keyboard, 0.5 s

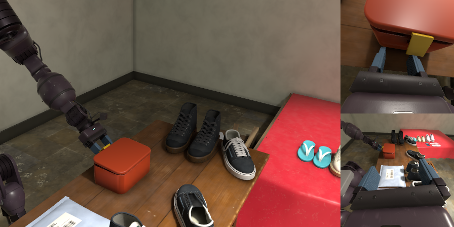R -370 409 506, 53 15 84, 84 -22 -49, 94. L -223 726 1123, 69 62 -38, -49 1 -87, 52. Camera 1262, 2 44 90, 100 -5 0

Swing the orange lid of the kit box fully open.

L> d5 r66 s3
